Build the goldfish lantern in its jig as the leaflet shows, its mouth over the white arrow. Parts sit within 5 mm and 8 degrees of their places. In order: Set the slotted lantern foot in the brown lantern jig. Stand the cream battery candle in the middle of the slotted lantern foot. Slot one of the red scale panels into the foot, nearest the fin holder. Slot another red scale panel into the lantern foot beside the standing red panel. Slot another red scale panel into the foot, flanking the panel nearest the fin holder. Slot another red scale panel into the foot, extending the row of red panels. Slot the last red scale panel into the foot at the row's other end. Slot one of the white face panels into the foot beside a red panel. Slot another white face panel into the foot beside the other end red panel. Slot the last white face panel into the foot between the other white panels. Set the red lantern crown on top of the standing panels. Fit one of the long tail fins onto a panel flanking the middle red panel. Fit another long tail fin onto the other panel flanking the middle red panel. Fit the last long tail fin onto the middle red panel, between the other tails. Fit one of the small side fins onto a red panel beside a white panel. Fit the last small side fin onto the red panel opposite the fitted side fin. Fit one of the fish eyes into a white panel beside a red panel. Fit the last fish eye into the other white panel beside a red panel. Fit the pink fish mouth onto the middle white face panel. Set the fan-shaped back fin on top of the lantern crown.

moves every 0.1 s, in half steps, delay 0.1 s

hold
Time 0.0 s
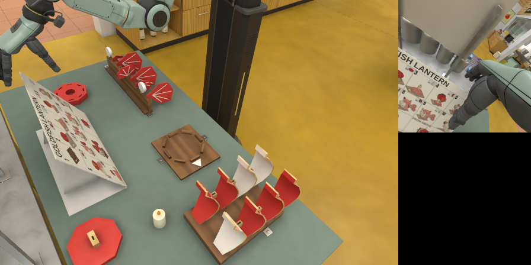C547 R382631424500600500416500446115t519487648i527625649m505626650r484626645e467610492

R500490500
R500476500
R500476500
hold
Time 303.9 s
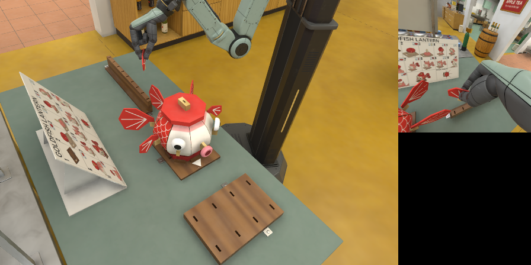C547 R461637468499594466400501507000t520548648i522566650m508554576r487551568e549646512

R562476411499466497500
R562478411499468497500
R563480412499468497500
R564480410500468496500
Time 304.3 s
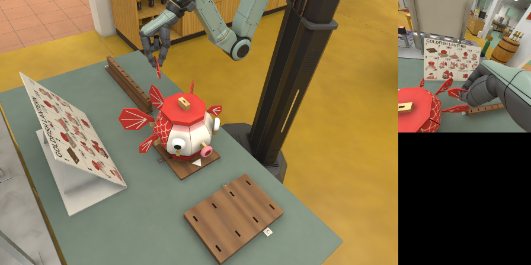C547 R477631446509594467402502479000t520548648i522566650m508554576r487551568e547644505

R563482409500470496500
R563484409500470496500
R561488413499470497500
R556492421499474497500
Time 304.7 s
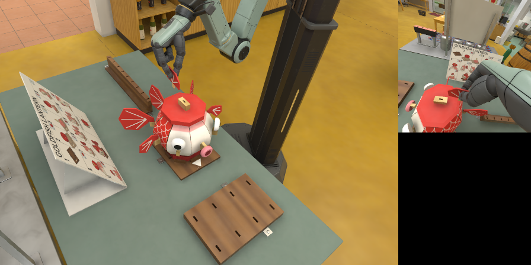C547 R490628429516594471408504460000t520548648i522566650m508554576r487551568e545643498

R539504446499482497500
R519514472499490497500
R506514490
R502506497
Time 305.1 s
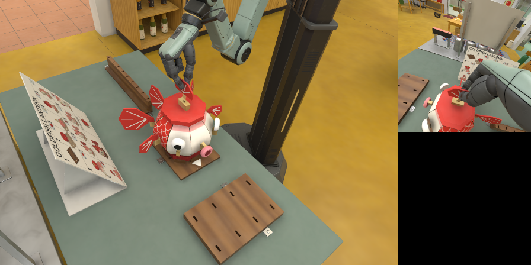C547 R497629419521594474414505450000t520548648i522566650m508554576r487551568e546642494

hold
hold
Rt503509497m500500499
hold
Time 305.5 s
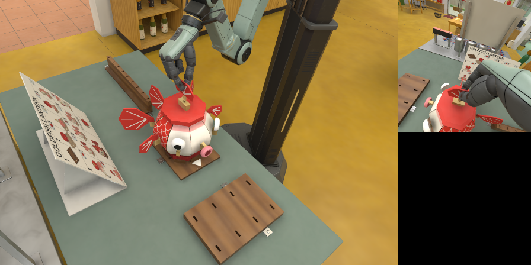C547 R497630419521594473414505450000t520548648i522566650m509554576r487551568e546642494

R499502502499500502500
R502504501496504507500
R506506501496508511500
R506506501497506510500
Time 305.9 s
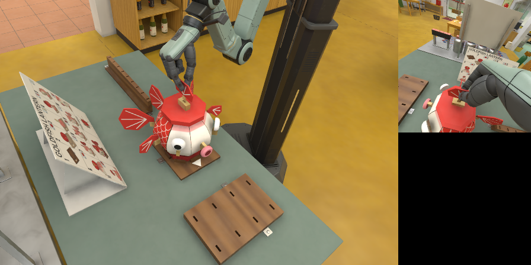C547 R497630419517594471413501451000t520548648i522566650m509554576r487551568e548642495

R503504499
R501504498
R500504500
R500502500
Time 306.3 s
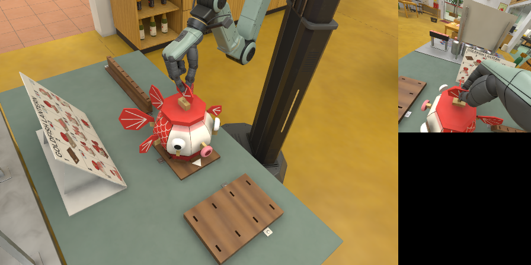C547 R498631419514594470412498453000t520548648i522566650m509554576r487551568e551644497

hold
hold
hold
R499500502
R498500503
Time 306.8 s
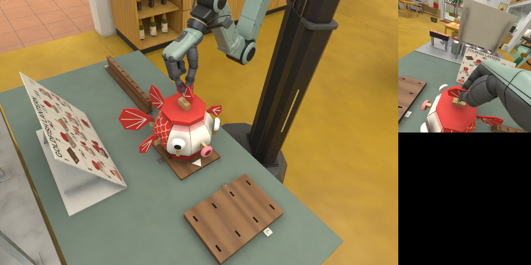C547 R498632419514594470412498453000t520548648i522566650m509554575r487551568e551644498

R500506504
R501512503
R500510500
hold
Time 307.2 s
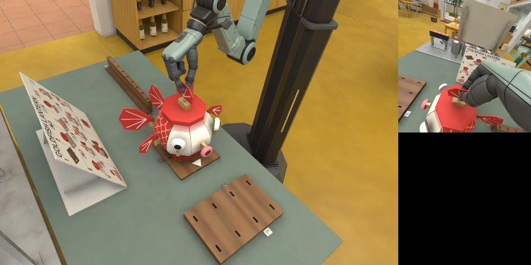C547 R498633419514594470412498453000t520548648i522566650m509554575r487551568e552644499

R500502500
hold
hold
hold
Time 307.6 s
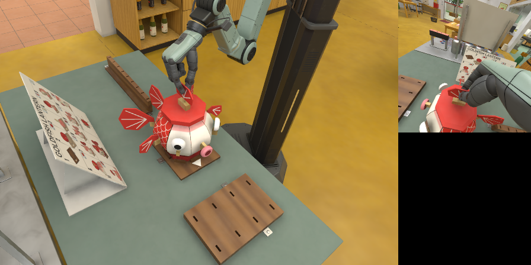C547 R498634419514594470412498453000t520548648i522566650m509554576r487551568e552644499

R500506500
R501510498502498501500
R501512498
R500512500502500501500
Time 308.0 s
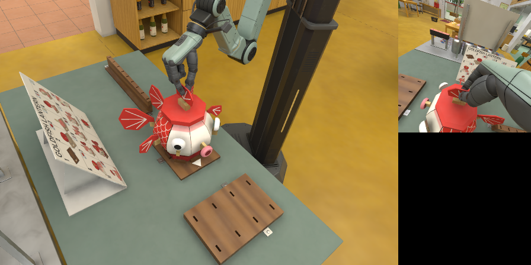C547 R498635419514595471412498452000t520548648i522566650m509554575r487551568e553645500

R500508500502500501500
R500504500
hold
hold
R504500498
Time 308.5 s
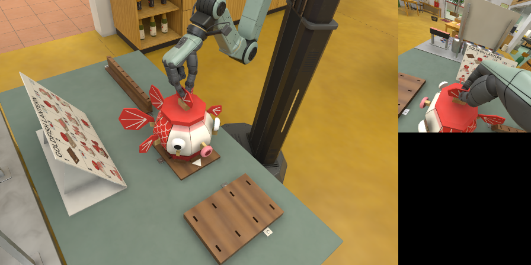C547 R498636419513595471412498452000t520548648i522566650m509554575r487551568e554645500

R506498494
R507498492
R508500491
R506500494
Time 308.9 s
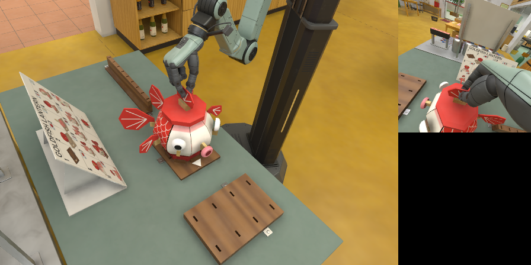C547 R499636418513595471412498452000t520548648i522566650m509554575r487551568e554645500

R504500498
R500502500
R498504503
R496504507
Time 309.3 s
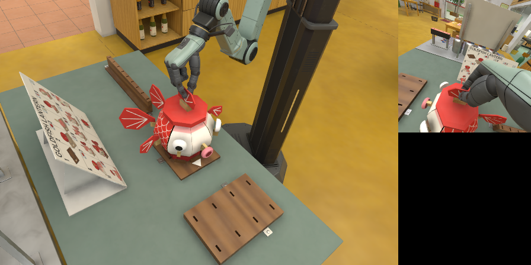C547 R499636417513595471412498452000t520548648i522566650m509554575r487551568e554645500

R496502507
hold
hold
R500502500
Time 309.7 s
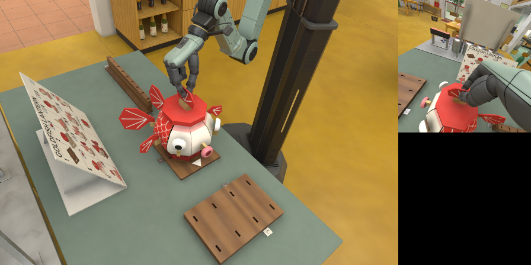C547 R499636419513595471412498452000t520548648i522566650m509554575r487551568e554645500

hold
Rt502507498i501491497
Rt500502499i500497499
R500500500t500499500i500501500
hold
Ri500501500
R500502500t500499500i500501500
Rt501497500i500503500
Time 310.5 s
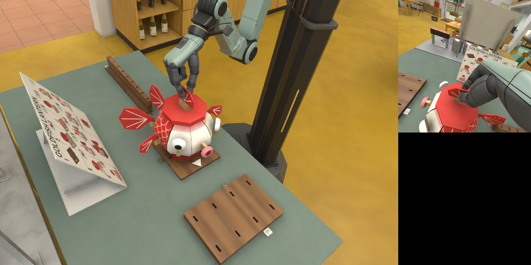C547 R499636419513595471412498452000t520546648i522568650m509554575r487551568e554645500

Rt500494500i499506500m500499503r500499503
Ri499505500m500499505r500498507
Ri499502500m500497507r500497508
R500486500m499499508r500499506
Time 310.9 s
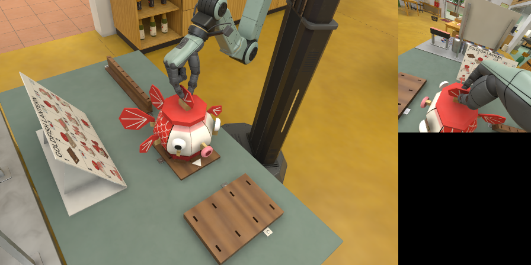C547 R499637419513595471412498452003t520541648i521573650m509553580r487549573e554645500

R502466501m499501505r500500505
R485456514t500496501i500503500m500502504r500500503
R456458535t499492501i499507500m500500503
R434466554t500490500i499510500m500500503r500500501
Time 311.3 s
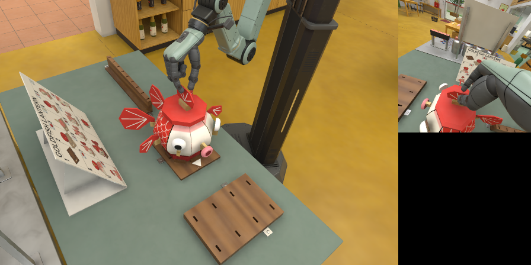C547 R498631420513595471412498452004t520539648i521573650m508553586r487549579e551644497

R424474566501500498500t500489500i499511500m500500502
R422484570t500489500i499511500
R424494569t500489500i499511500
R435496559501500503500t500489500i499511500
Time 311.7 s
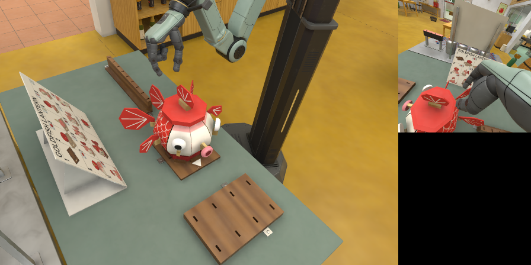C547 R482625433514595471412498452024t519526649i520587650m508552589r487549580e540641498

R451494543t500489500i500510500
R472496523t500489500i500510500
R490500508t500489500i500510500
Rt500489500i500511500
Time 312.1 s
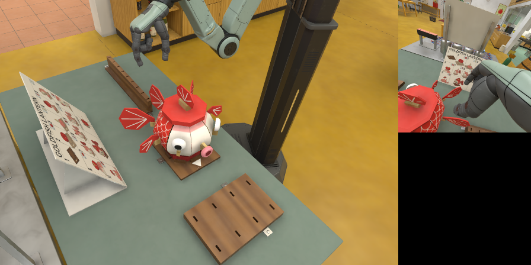C547 R471624443513595471412498452047t519511649i519602650m508552589r487549580e534640502

R503500499500500500500t500489500i500511500
Rt500489500i500511500
R500500500t500489500i500510499
Rt501490499i501508498
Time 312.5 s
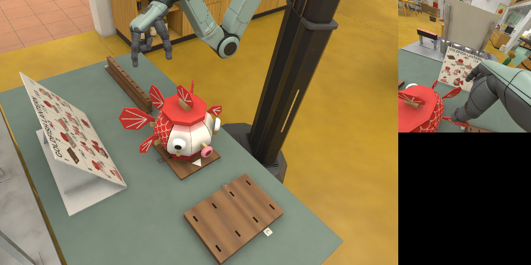C547 R471624443513595471412498452067t519498649i519616651m508552589r487549580e534640502

Rt501493498i501506498
hold
Rt500499500i500504499
hold
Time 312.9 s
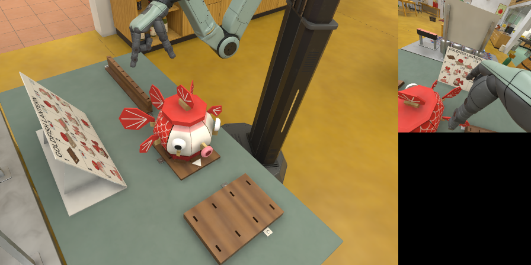C547 R471624443513595471412498452081t520487647i520621650m508552589r487549580e534640502

hold
hold
hold
hold
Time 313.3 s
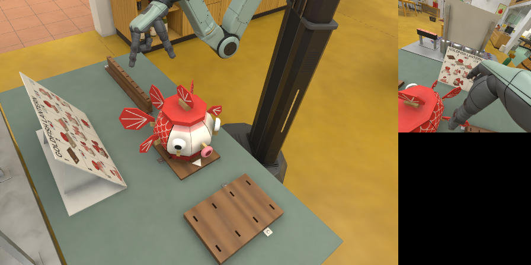C547 R471624443513595471412498452083t520487647i520625648m508552589r487549580e534640502

hold
hold
hold
hold
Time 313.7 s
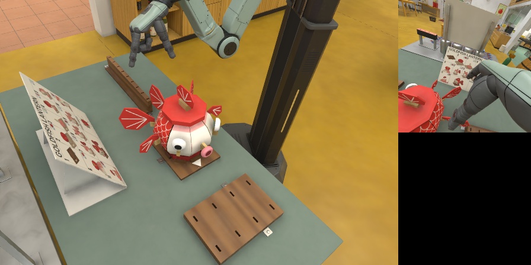C547 R471624443513595471412498452083t520487647i520625648m508552589r487549580e534640502

hold
hold
hold
hold
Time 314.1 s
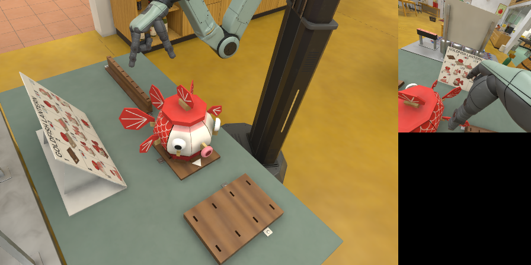C547 R471624443513595471412498452083t520487647i520625648m508552589r487549580e534640502

done
